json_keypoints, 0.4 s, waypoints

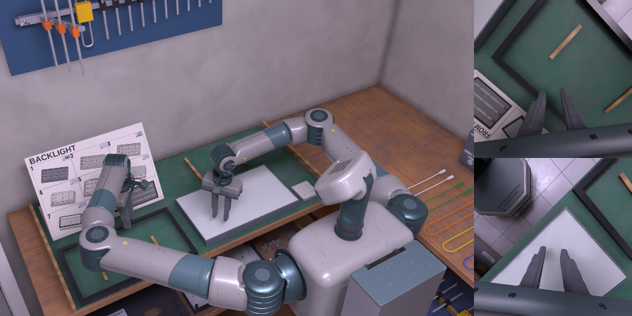R 558 79 83, 2 3 -100, 79 62 3, 30. L 690 366 83, 2 -4 -100, -79 61 -4, 30. Base. Camera -538 704 1393, 65 -41 -64, -51 -86 2
{"right": {"points": [555.5, 76.0, 203.0, 538.0, 64.0, 82.3, 577.3, 94.9, 83.9]}, "left": {"points": [688.5, 371.0, 203.3, 670.7, 381.0, 82.5, 710.0, 350.9, 84.4]}, "base": [0.0, 0.0, 0.000]}

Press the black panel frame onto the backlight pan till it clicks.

{"right": {"points": [512.7, 218.8, 200.9, 488.8, 215.8, 80.8, 538.3, 223.0, 81.1]}, "left": {"points": [720.9, 516.3, 200.9, 696.9, 518.3, 80.7, 746.0, 511.6, 81.0]}, "base": [0.1, 0.1, 0.001]}
